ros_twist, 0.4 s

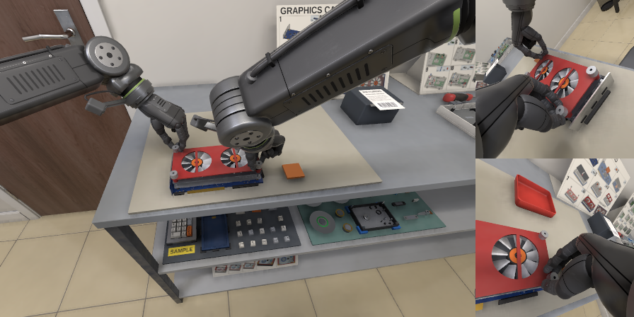R 439 -94 66, 0 0 -100, 78 -63 0, 11, tips 12 24 104, 20 43 105, 6 51 105, -8 34 56, -18 33 50. L 517 86 66, 0 0 -100, 28 96 0, 5, tips 12 -33 105, 20 -56 106, 6 -44 105, -8 -34 55, -18 -33 49. Base. Camera 135 -10 386, 70 -10 -71, -14 -99 0

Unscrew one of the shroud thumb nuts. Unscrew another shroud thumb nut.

right_twist: {linear: {x: -0.002, y: 0.002, z: 0.001}, angular: {x: 0.01, y: 0.00, z: 1.86}}
right_gripper: {position: 0.001}
right_thumb: {thumb_x: 0.003, thumb_y: 0.033, thumb_z: -0.012}
right_index: {index_x: -0.005, index_y: -0.013, index_z: -0.008}
right_middle: {middle_x: -0.001, middle_y: -0.016, middle_z: -0.008}
right_ring: {ring_x: 0.000, ring_y: -0.001, ring_z: -0.005}
right_little: {little_x: 0.000, little_y: 0.000, little_z: -0.006}
left_twist: {linear: {x: -0.001, y: 0.002, z: -0.001}, angular: {x: 0.01, y: 0.01, z: 1.85}}
left_gripper: {position: 0.000}
left_thumb: {thumb_x: 0.002, thumb_y: -0.020, thumb_z: -0.009}
left_index: {index_x: -0.002, index_y: 0.011, index_z: -0.004}
left_middle: {middle_x: -0.001, middle_y: 0.009, middle_z: -0.006}
left_ring: {ring_x: 0.000, ring_y: 0.000, ring_z: -0.006}
left_little: {little_x: 0.003, little_y: 0.000, little_z: -0.006}
cmd_vel: {linear: {x: 0.000, y: 0.000}, angular: {z: 0.000}}
